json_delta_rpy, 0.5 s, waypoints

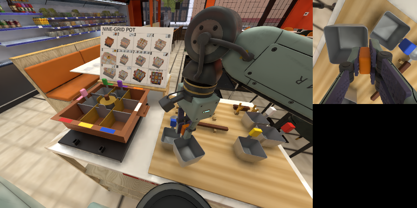R 442 15 1073, -2 -1 -100, 78 63 -2, 13. Base. Camera 234 30 1344, 71 27 -65, 36 -93 0

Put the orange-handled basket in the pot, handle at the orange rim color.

{"arm": {"position": {"x": 85.6, "y": 154.0, "z": 63.9}, "rotation": {"roll": 0.3, "pitch": 0.5, "yaw": -17.6}, "grip": 0.00}}
